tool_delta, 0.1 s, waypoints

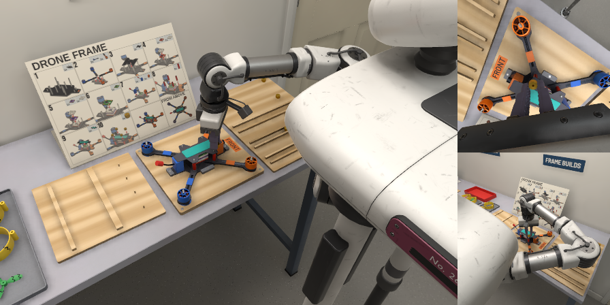R -20 710 764, 1 100 0, -21 0 -98, 15. Base. Camera 800, 2 70 71, 100 -2 0

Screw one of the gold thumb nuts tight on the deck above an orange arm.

R494504505500499497494 B500500500
